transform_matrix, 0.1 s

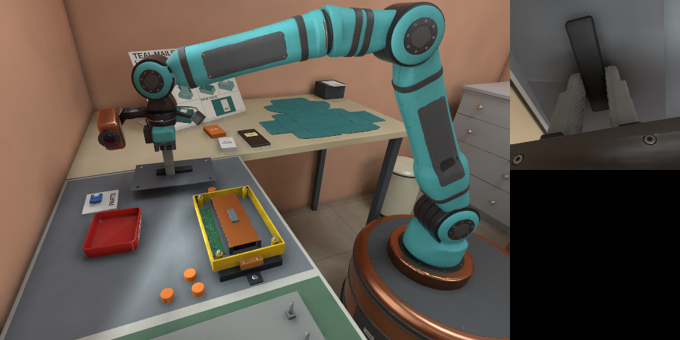R 817 353 45, 0 0 -100, -56 83 0, 21. Base. Camera 415 875 395, 28 -83 -49, -94 -33 2
matrix: -0.831 -0.557 -0.005 0.817 -0.557 0.831 -0.002 0.353 0.005 0.001 -1.000 0.045; gripper: 0.021
base: 0.000 0.000 0.000

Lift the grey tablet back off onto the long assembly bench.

matrix: -0.783 -0.623 -0.006 0.830 -0.623 0.783 -0.004 0.347 0.007 0.001 -1.000 0.019; gripper: 0.000
